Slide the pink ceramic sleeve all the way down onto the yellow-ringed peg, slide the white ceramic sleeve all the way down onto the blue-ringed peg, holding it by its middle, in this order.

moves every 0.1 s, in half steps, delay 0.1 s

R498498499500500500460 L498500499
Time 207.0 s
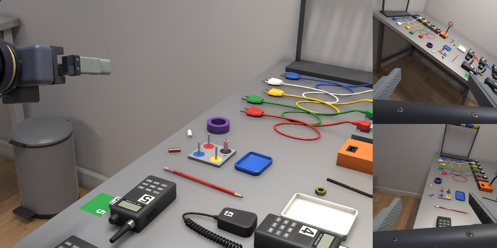C526 R461566428545533583589478460110e405480407 L381565538593532483494468406110e291479527

R504502505499502502460
R511508513495502504460
R526518528491504509460
R543528542486508513460
R554536555483512518460
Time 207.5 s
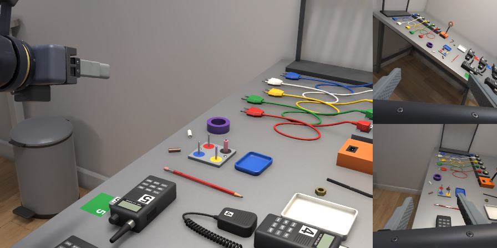C526 R466569432545539580589480459064e404480408 L381565537593533483494468406110e291479527

R561540560480514521466
R564542562477514522500
R566542563477514522500
R564542562480514521500
R564544562479514523500
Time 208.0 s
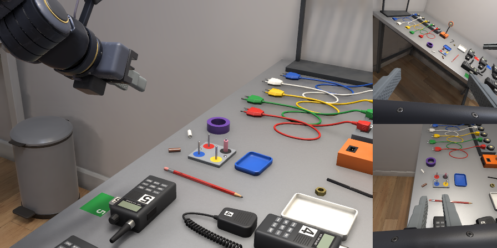C526 R483580449544562565587489452023e409481409 L381565537593533483494468406110e291479527

R566544563477514522500
R568542564478514520500
R568542564478514520500
R565542560478514520500
R562546561478512520500
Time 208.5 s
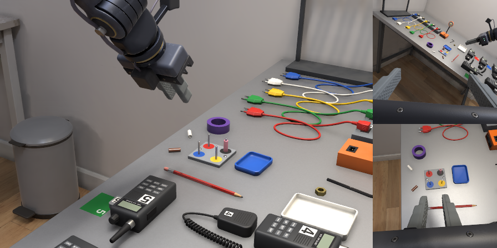C526 R501593466536581546582496443023e426488420 L382565537593533483494468406110e291479527

R560548558481512519500
R558554557481514519500
R555560553481514519500 L498498499
R543562542482510515500
R531566531486508513500
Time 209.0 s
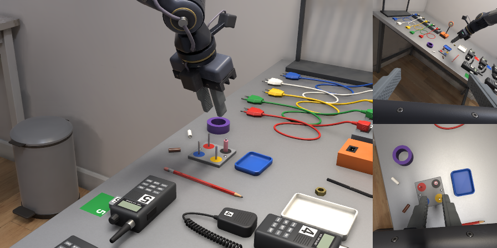C526 R517608481524593527575500434023e440504450 L382565538593533483494468406110e291479527

R517556519491506509500
R511540508495504504500
R506526506496502503500
R503514504
R499504502500502500500
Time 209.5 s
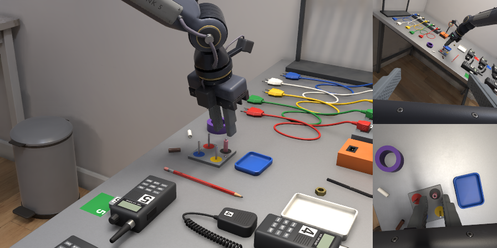C526 R521620485518597519573500432023e446520461 L382565538593533483494468406110e291479527

R500500500
R498500499500500500500
hold
R498498499
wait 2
R497496496
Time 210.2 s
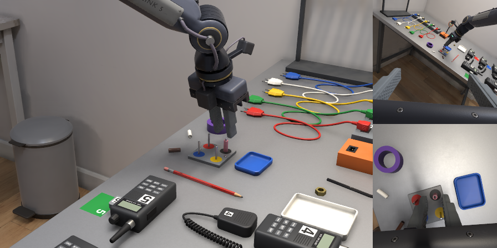C526 R522620485518597519573500431023e447520462 L382565538593533483494468406110e291479527

hold
R498496499
hold
hold
R498512499
R499526502
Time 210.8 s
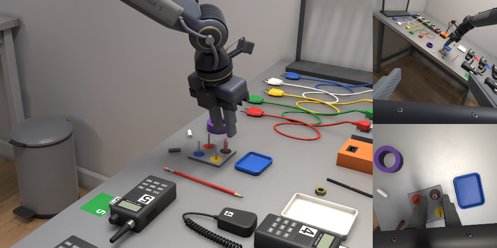C526 R522620485518597519573500431023e447520461 L382565538593533483494468406110e291479527

R501534503
R501532503
R499526502
R500518500
R500508500
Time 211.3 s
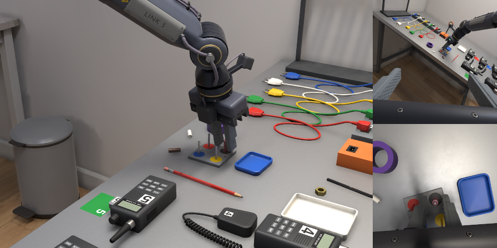C526 R522629486518597519573500431023e449526462 L382565538593533483494468406110e291479527

hold
hold
R498498499500500500477
hold
hold
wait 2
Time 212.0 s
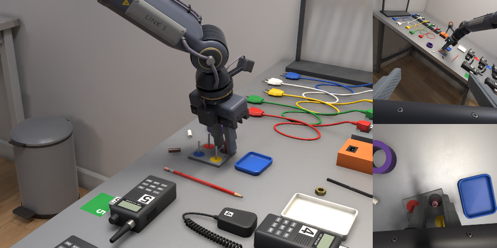C526 R522629486518597519573500431015e449527463 L382565538593533483494468406110e291479527

hold
hold
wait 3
R498486499
R498474499
R498466499
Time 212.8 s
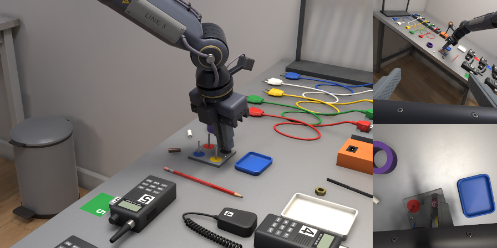C526 R522628486518597519573500431008e449526462 L382565538593533483494468406110e291479527

R498462499
R498460499
R496460498
R491468488
R485476478
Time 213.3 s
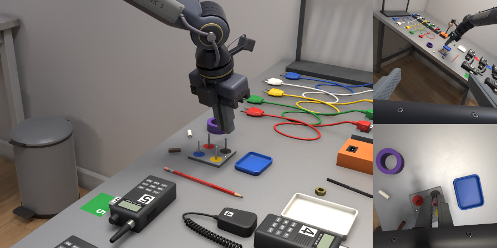C526 R522618486518597519573500431008e446520462 L382565538593533483494468406110e291479527

R478488465
R474500461
R480514471
R490520485
R497518494
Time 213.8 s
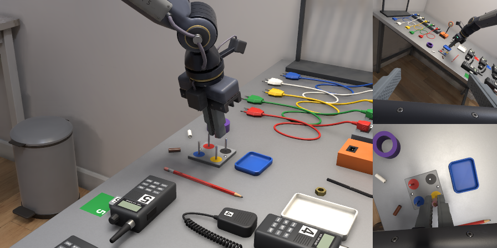C526 R517618478518597519573500431008e444514457 L382565538593533483494468406110e291479527

R499510497
R498504499
hold
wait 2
R498500499
R498504499
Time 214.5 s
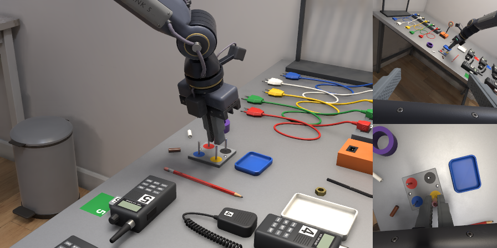C526 R517621478518597519573500431008e445515457 L382565538593533483494468406110e291479527

R498508499499500502500
R500508500
R500508500
R497508501
R498512499
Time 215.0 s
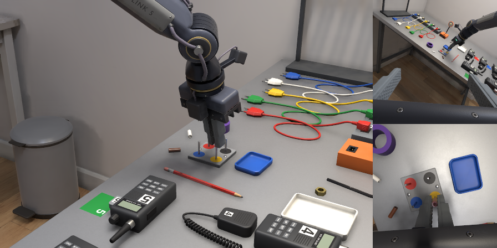C526 R517622478517597518573500431008e446517458 L382565538593533483494468406110e291479527

R498510499
R498508499
R498508499
R498508499
R498508499
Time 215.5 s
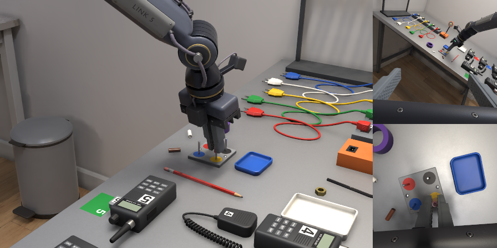C526 R517626478517597518573500431008e447519458 L382565538593533483494468406110e291479527

R498508499
R498510499
R498510499
R498508499
R498506499
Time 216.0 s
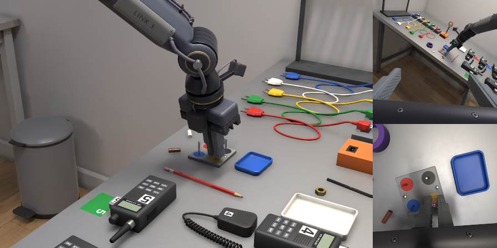C526 R517629478517597518573500431008e448521458 L382565538593533483494468406110e291479527

hold
hold
R498498499
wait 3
R498498499500500500510
R498498499500500500508
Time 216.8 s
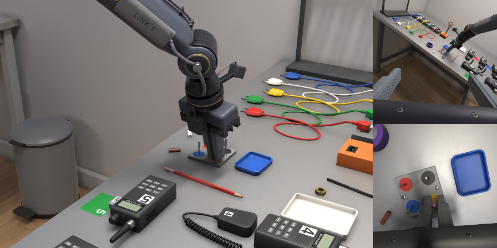C526 R517629477517597518573500431008e448521458 L382565538593533483494468406110e291479527

hold
hold
hold
hold
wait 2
R498484499
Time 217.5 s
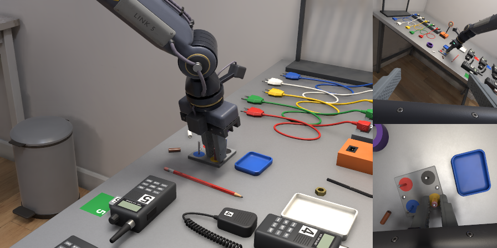C526 R517630477517597518573500431016e448521458 L382565538593533483494468406110e291479527

R496468498
R493450501501498498500
R488442505504492497507
R485454519509482496500
R480476532515472494500
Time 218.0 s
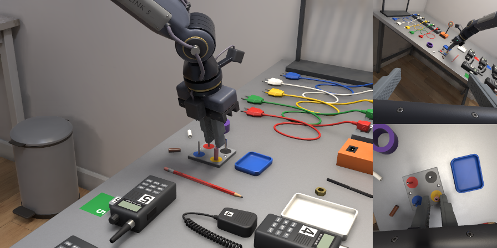C526 R516620478518596520574500433016e445514457 L382565538593533483494468406110e291479527

R481492540517466493500
R480498541517466493500
R480500541519466494500
R477500542519466494500
R480498541519466494500
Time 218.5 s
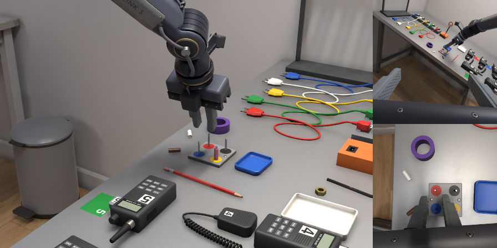C526 R511618488514591539591504458023e447512448 L382565538593533483494468406110e291479527

R479498543517466493500
R480500541517466493500
R480500541519468494500
R481502535516470495500
R484504530515474494500
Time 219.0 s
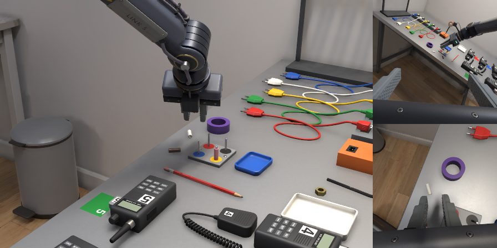C526 R506618500504583556599503489023e451517441 L382565538593533483494468406110e291479527

R489508521512480495500
R493510512508486498500
R495508504505492498500
R498506499503496499500
R498504499
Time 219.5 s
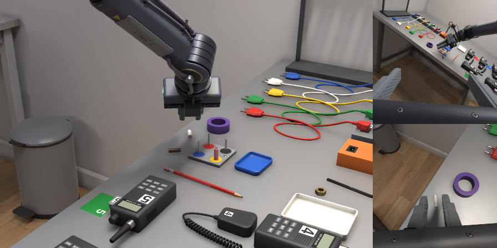C526 R504620505497577564600499506023e454523439 L382565538593533483494468406110e291479527

R497500501500498500500
hold
R498498499
R498500499
R499506502
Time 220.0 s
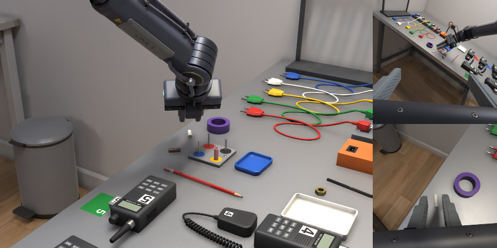C526 R504621505496577564600499508023e455524439 L382565538593533483494468406110e291479527

R499516506
R498526508502500501500
R497530510
R498528508
R498522508
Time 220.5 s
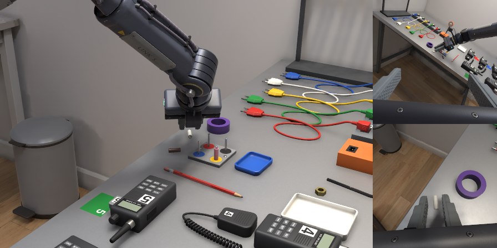C526 R503627507495576564600500508023e457528440 L382565538593533483494468406110e291479527

R497518505
R498512504
hold
hold
R498498499500502500477
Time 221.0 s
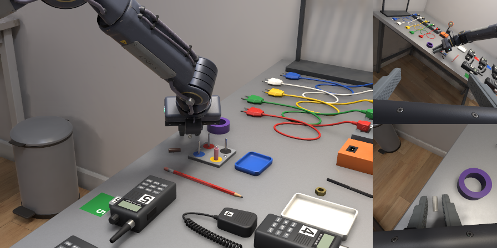C526 R503631508495576564600500508023e458532441 L382565538593533483494468406110e291479527

hold
R498498499500500500500
hold
hold
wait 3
R498486499499498497500
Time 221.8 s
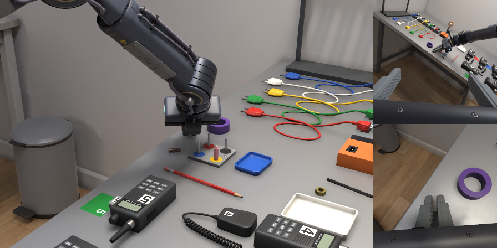C526 R503631508495576564600500507008e458532441 L382565538593533483494468406110e291479527

R498472499496496495500
R498468499488490489500
R497470501482484483500
R497472501477482479500
R498470499476480478500
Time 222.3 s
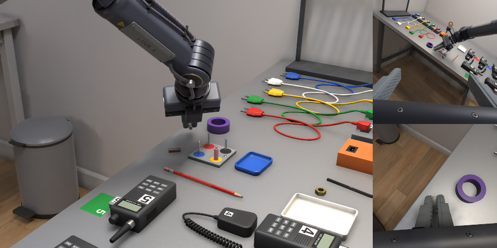C526 R503626508497581558599493514008e455525445 L382565538593533483494468406110e291479527

R496472498476478478500
R499474497476480478500
R499478493476480478500
R500480488476480478500
R500486484476480478500
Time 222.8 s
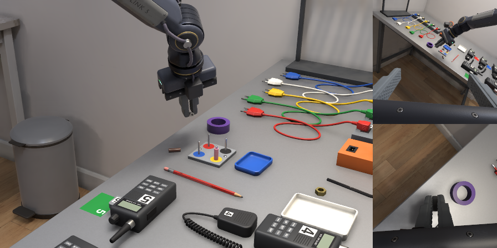C526 R504619508506592539591479536008e447516454 L382565538593533483494468406110e291479527

R502490483477480476500
R502492480477478476500
R503492479476478478500
R502494476474480477500
R502496476476480478500
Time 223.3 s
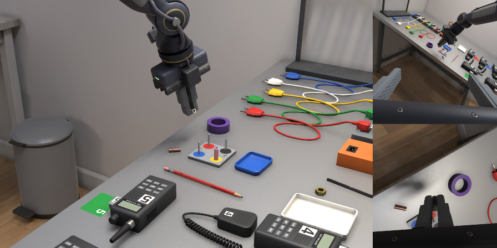C526 R504616503521596520576471558008e440510462 L382565538593533483494468406110e291479527

R503498474476480478500
R504498472476480478500
R503498474477480476500
R503498474477480476500
R502498471476480478500
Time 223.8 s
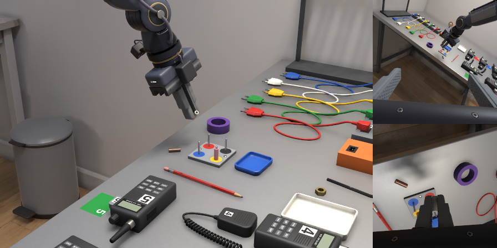C526 R505616496539592504557473578008e431507471 L382565538593533483494468406110e291479527

R502500471476480478500
R504500472477480476500
R503500474477480476500
R503500474476480478500
R503500474476480478500
